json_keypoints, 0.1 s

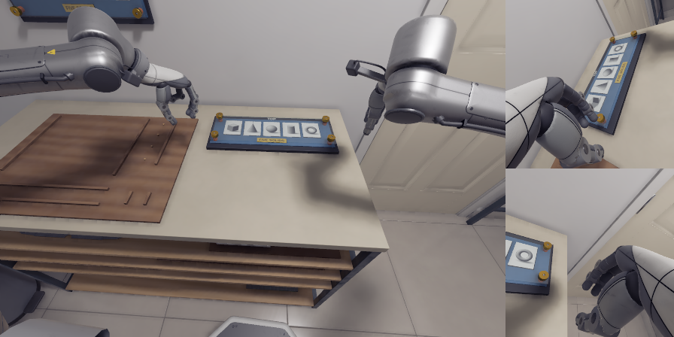R 611 -234 174, -1 0 -100, 90 -43 0, 35, tips 14 26 134, 26 76 135, 7 77 135, -11 44 71. L 601 249 168, 0 0 -100, -79 62 0, 35, tips 14 -25 134, 26 -76 136, 7 -76 135, -11 -44 71. Base. Camera 133 9 508, 66 7 -75, 11 -99 0
{"right": {"points": [611.3, -233.6, 294.2, 585.9, -222.0, 174.3, 635.3, -245.3, 174.1], "thumb": [14.5, 25.7, 133.9], "index": [25.5, 76.1, 135.4], "middle": [6.6, 76.7, 134.9], "ring": [-11.1, 43.9, 71.2]}, "left": {"points": [600.5, 248.3, 288.3, 579.2, 265.7, 168.4, 622.0, 232.0, 168.3], "thumb": [14.4, -25.1, 134.3], "index": [25.9, -76.0, 135.9], "middle": [6.8, -75.8, 135.3], "ring": [-10.6, -43.5, 71.1]}, "base": [0.0, 0.0, 0.000]}

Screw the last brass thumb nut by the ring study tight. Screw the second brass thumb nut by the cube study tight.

{"right": {"points": [611.5, -233.7, 294.0, 586.2, -222.1, 174.2, 635.6, -245.5, 173.9], "thumb": [14.7, 25.4, 133.8], "index": [25.2, 75.8, 134.8], "middle": [6.5, 77.1, 134.9], "ring": [-11.1, 44.0, 70.6]}, "left": {"points": [596.2, 251.1, 291.7, 573.6, 267.2, 171.8, 618.6, 236.1, 171.6], "thumb": [14.2, -25.0, 134.3], "index": [25.9, -75.8, 135.9], "middle": [6.8, -76.2, 134.7], "ring": [-10.6, -43.5, 71.2]}}
